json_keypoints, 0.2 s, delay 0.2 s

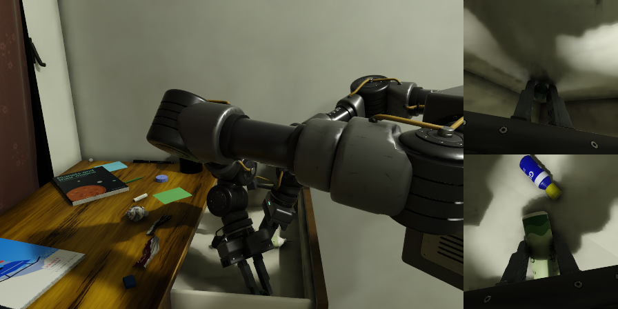R 521 120 17, 22 33 -92, 83 -56 0, 35. L 373 251 16, -64 7 -77, -11 -99 0, 19. Camera -111 691 544, 75 -57 -32, -61 -79 -2
{"right": {"points": [495.0, 80.4, 126.8, 498.4, 135.4, 16.6, 544.5, 104.5, 16.6]}, "left": {"points": [449.9, 242.6, 108.0, 371.1, 231.3, 16.1, 375.3, 270.3, 16.1]}}

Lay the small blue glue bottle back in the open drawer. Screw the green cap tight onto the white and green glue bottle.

{"right": {"points": [495.2, 80.6, 168.5, 512.7, 126.3, 58.5, 529.6, 114.8, 58.3]}, "left": {"points": [450.0, 243.3, 150.1, 371.9, 240.5, 58.5, 374.2, 260.3, 58.1]}}
